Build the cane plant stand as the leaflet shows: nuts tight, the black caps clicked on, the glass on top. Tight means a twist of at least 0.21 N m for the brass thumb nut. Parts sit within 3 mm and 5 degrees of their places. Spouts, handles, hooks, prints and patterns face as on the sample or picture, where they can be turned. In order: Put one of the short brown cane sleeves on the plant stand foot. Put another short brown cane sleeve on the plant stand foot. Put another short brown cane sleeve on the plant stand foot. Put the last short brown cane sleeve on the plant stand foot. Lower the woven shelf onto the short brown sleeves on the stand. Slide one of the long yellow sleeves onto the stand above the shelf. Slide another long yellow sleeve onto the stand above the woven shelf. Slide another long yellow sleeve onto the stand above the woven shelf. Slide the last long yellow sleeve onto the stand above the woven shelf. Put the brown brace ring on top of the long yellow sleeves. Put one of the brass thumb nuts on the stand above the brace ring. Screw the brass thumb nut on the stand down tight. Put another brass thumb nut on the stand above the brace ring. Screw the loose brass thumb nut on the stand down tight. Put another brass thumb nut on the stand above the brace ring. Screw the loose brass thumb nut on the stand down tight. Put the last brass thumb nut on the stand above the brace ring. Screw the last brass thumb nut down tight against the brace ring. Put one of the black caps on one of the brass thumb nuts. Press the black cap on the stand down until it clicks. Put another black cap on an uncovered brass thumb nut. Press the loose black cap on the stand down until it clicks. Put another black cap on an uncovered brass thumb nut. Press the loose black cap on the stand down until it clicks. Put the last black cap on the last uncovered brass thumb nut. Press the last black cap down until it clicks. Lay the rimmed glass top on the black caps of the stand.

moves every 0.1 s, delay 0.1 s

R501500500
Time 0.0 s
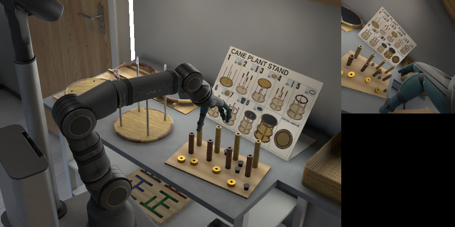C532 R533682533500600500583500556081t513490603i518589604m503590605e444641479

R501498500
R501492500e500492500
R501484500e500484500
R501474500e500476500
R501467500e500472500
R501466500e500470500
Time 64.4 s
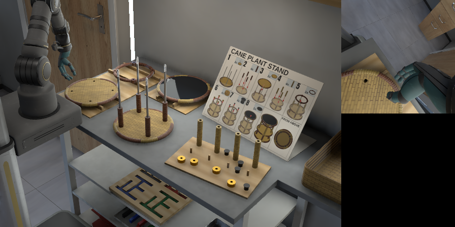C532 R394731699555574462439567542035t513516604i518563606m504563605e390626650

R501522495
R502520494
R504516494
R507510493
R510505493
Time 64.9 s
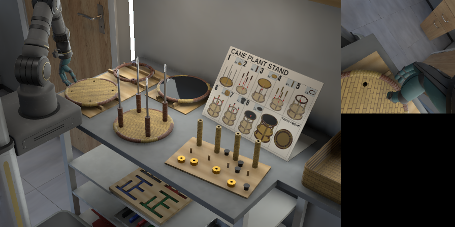C532 R394738698555574462439567542035t513516604i518563606m504563605e390629653

R511501493
R511500493
R510499494499500499500
R508499495497500496500
R505497497495500492500
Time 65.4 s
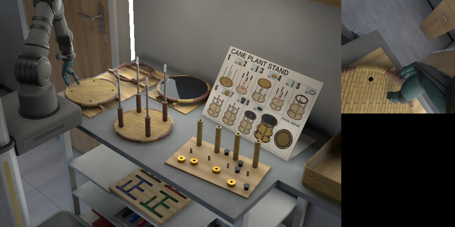C532 R398738695556573461439568541035t513516604i518563606m504563605e391628652

R502497499492500488500
R499496500491500486500
R498496501490500485500
R498495501489500484500
R498495502489500484500i500499499
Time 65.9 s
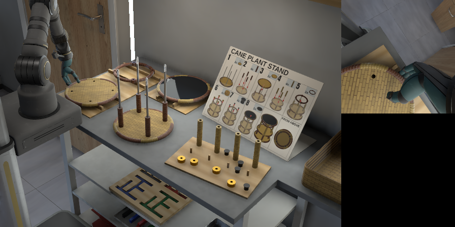C532 R398737695566560455450580534035t513516604i518564606m504563605e387631655

R498496501489500484500
R498496502489500484500
R498496501489500484500
R498496501489500484500i500498500
R499496500490500485500
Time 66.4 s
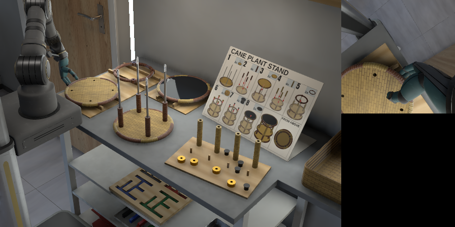C532 R398735695577536447470593520035t513516604i518564605m504563605e378639662

R500496500491499486500
R504497498494499490500
R507498496496499494500
R510499494498500497500
R510500493
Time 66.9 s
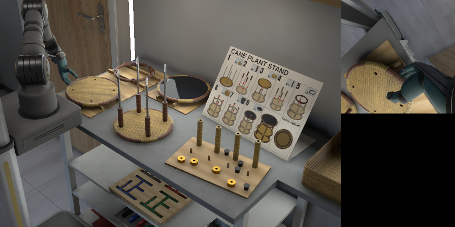C532 R399733695581521445482598512035t513516604i518563605m504563605e375643664

R508500494
hold
hold
Ri501498500
hold
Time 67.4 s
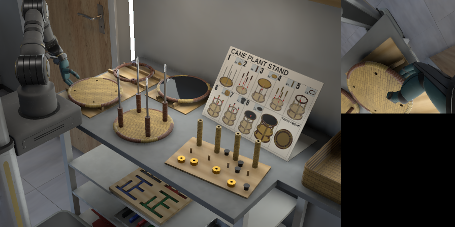C532 R401733693581520445483598511035t513516604i518563605m504563605e376643664

hold
Rt500505500i499500500m500495500
Ri499501500
Rm500498500
Rt500504500m500501500
Rt500504500
hold
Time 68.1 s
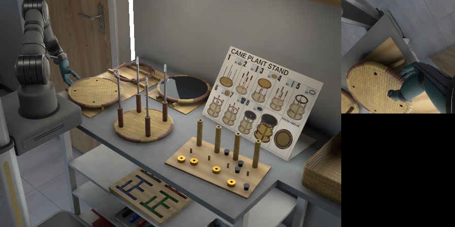C532 R401733693581521445483598511029t513521604i518564605m504562606e376643664

Rt500504500
hold
Rt500503500
Rt500503500
Rt500503500
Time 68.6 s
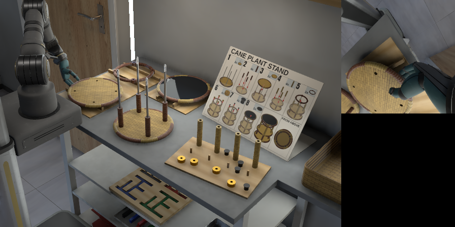C532 R401733693581521445483598511025t513526604i518564605m504563606e376643664

Rt500503500
Rt500503500
Rt500503500
Rt499503500
Rt499503500
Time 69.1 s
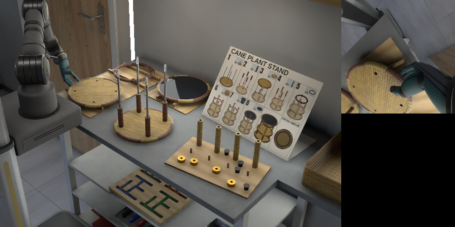C532 R401733693581521445483598511020t513531604i518564605m504563606e376643664

Rt500503500
Rt500503500
Rt500503500
Rt500503500
Rt500503499i500497500m500497499
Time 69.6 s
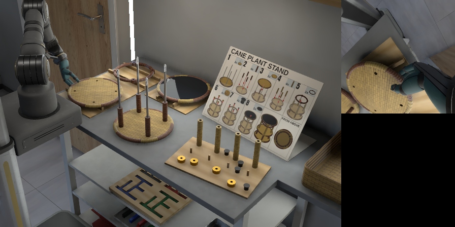C532 R401733693581521445483598511016t513535604i518564605m504563606e376643664

Rt502513494i500490498m500493498
Rt503524486i499482495m500489496
Rt504527482i499479493m500488496
Rt504523485
Ri500481493m500489496
R500498500499500499500
R499495501497500496500t504523485i500481494
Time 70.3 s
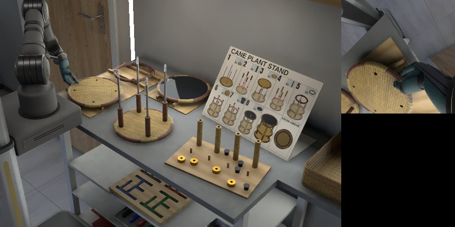C532 R401733693581521445483598511002t513543601i517558604m503558604e376643664

R498492502494500491500
R497489503491500487500
R497486504489500483500
R497484504487500480500
R496483504486500479500
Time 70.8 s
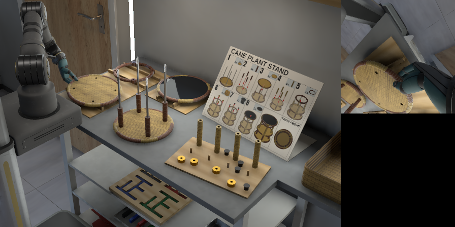C532 R400730694582505443496600502002t514542602i517557604m503557604e372649666

R496482503486500479500
R500478501489499483500t503525483m501491498
R507470497492497488500
R516460493495496493500
R523451490497495496500
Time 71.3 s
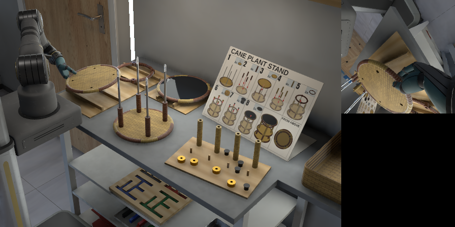C532 R400721695581479446518598488002t514542602i517557604m504556604e368653667

R529446487499494498500
R533443485499493499500
R536443484500493499500
R537443483500493499500
R538444483500494499500
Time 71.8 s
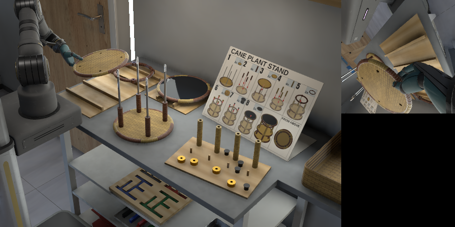C532 R411701691585477453520597489002t514542602i517557604m504556604e372634657

R539444483499494499500
R538446483499494499500
R537448483499494499500
R533455485500494499500
R526464488
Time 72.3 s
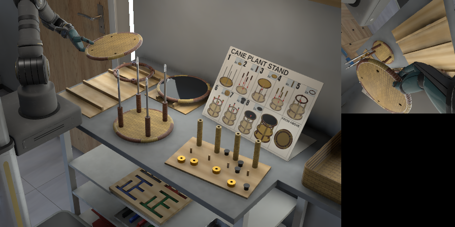C532 R425680685589476460521597490002t514542602i517557604m504556604e377621643

R518476492500497499500
R511486496
hold
R502497499t502525483
hold
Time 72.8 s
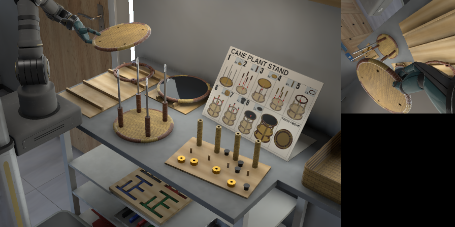C532 R430673682590476463522597491002t514542602i517557604m504556604e379618638

R501500499499500499500
hold
R501500500 B499497500
B495488499
B490474499
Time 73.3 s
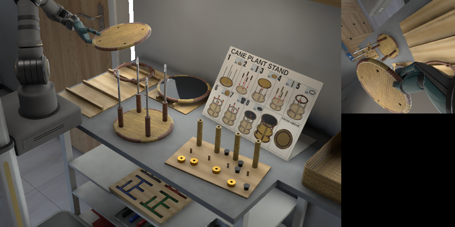C532 R430673682590476463522597490002t514542602i517557604m504556604e380618637

B484460498
B480449497
B477443497
R500499499 B476440497
B476441497
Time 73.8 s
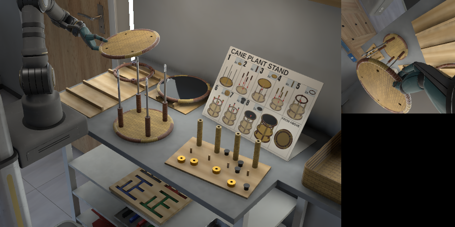C532 R442673659589476462522597490002t514542602i517557604m504556604e392618612

B478445497
B481453497
B486464498
B491477499
hold
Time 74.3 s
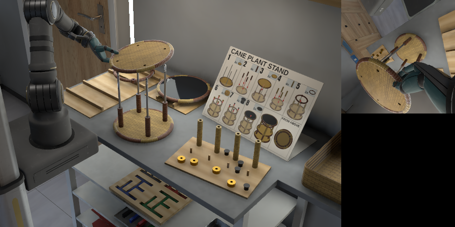C532 R454673635589476462522597491002t514542602i517557604m504556604e402618591

Rt501525483m500491496
hold
hold
hold
hold
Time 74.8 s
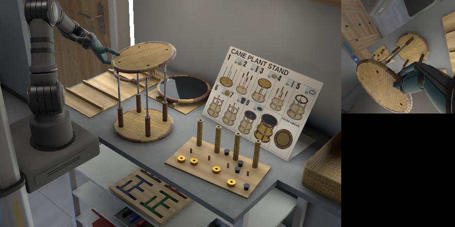C532 R454673634589476462522597490002t513542602i517557604m503557604e402618591

hold
R500501500500500503500
R498502501500500506500
R497504502500501510500
R496505502500501512500
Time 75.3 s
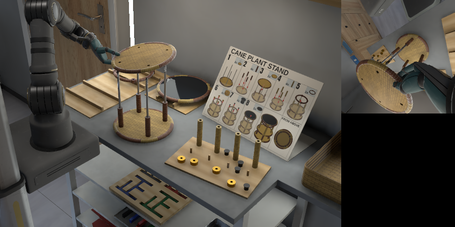C532 R454673634590479462519598490002t513542602i517557604m503557604e402617591

R496505502501501512500
R497504501501501510500
R498502501
hold
hold
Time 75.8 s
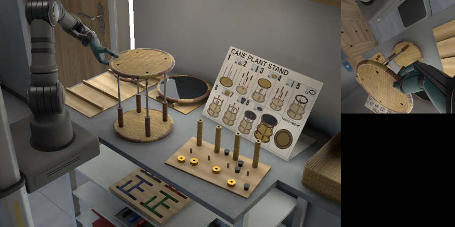C532 R452675635591492460505599491002t513542602i517557604m503557604e403617590

hold
R501500500499500500500
hold
hold
R501499499500500500500
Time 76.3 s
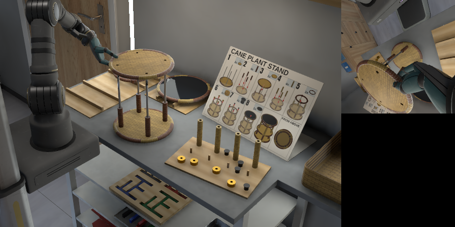C532 R452676635591492460504599491002t513542602i517557604m503557604e403617590

hold
hold
R501503499
R501506499501500499500
R501508499
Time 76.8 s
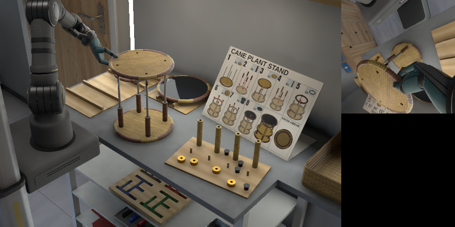C532 R452676635592493460504600491002t513542602i517557604m503557604e403617590

R501508499
R501508500
R501508500
R501508500
R501507499
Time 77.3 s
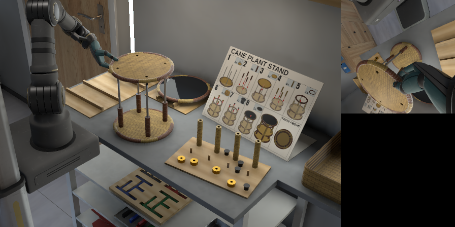C532 R452679635591493460504600492002t513542602i517557604m503557604e403618591

R501505499
hold
hold
hold
hold
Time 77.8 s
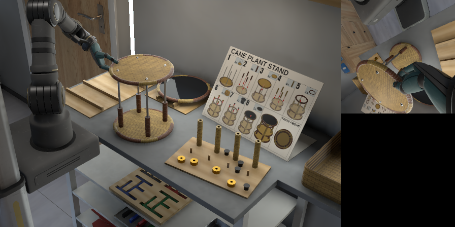C532 R452681635591493460504600492002t513542602i517557604m503557604e403618592

R501500500500500500500t500513493i500490498m500496499
Rt500499500i500499500m500499500
Ri500501500m500501500
Rt500500499i500502500m500502500
hold
hold
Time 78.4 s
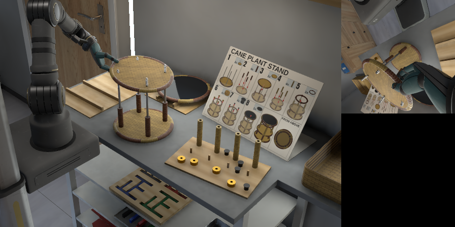C532 R452681635591493460504600492008t513538603i517559604m503558604e403618592

R501502499
R501507499
R501515499500499500500
R501522499t500502500m500499500
R501529499t500503500i500498500
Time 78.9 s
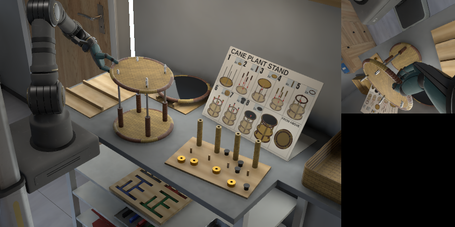C532 R452683635591493460504600492009t513538602i517560605m503560604e403619593

R501533499t500503499
R501538500500500500500m500499500
R502539500m500498500
R501539500
R501539499i500498499m500497499
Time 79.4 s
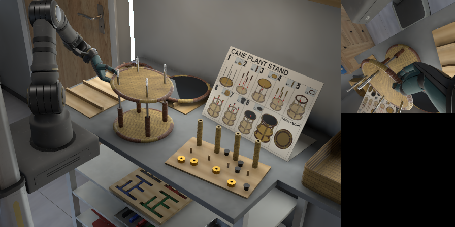C532 R452695635592492461505600492008t513539602i517560605m503559604e402623599

R501539499i500497499
R501540499m500497499
R501538500t500503498
R501535500m501497499
R501529500
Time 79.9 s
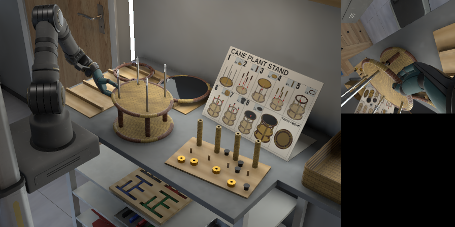C532 R452710635592492461505600492007t513538602i517559604m503558604e402629607

R501522499m500497500
R501515499t500503499m500497500
hold
Ri500498500m500497499
Rt501503499
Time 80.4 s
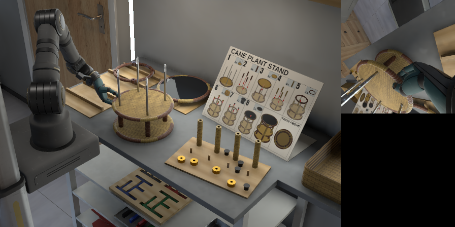C532 R452719635592492461505600492006t513539602i517558604m503557604e402634611

Ri500498500
Rm500497499
hold
Rt500495501i500504500m500503500
Rt500481502i500509500m500507500
Rt501477502i501511500m500508500
Rt500483502i501506501m500505501
Ri501500501m500501501
